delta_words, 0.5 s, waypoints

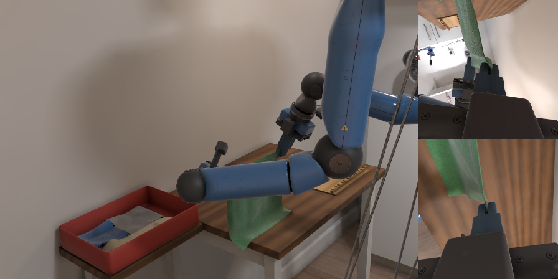R 185 511 1334, -38 90 22, -64 -42 64, 2. L 31 514 1182, 41 28 87, -76 -42 49, 2. Base. Camera 702, -2 33 94, 100 5 0

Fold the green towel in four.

R left 25 down 30 away 25 tipright 1 close 2 L left 25 down 30 away 25 tipaway 0 close 2 B500500500
